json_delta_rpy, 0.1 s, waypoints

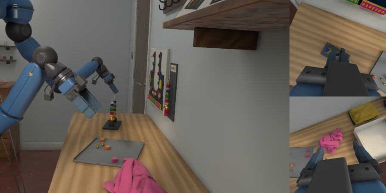R 536 -230 316, 70 0 -71, 0 -100 0, 94. L 482 714 236, 53 20 -82, 35 -94 0, 16. Camera 720 -1113 515, -2 99 -16, 100 3 5

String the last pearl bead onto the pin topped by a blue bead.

{"right": {"position": {"x": 0.2, "y": 0.1, "z": -0.4}}, "left": {"position": {"x": 0.8, "y": 18.8, "z": 1.0}, "rotation": {"roll": 0.4, "pitch": -0.1, "yaw": 1.5}, "grip": 0.00}}
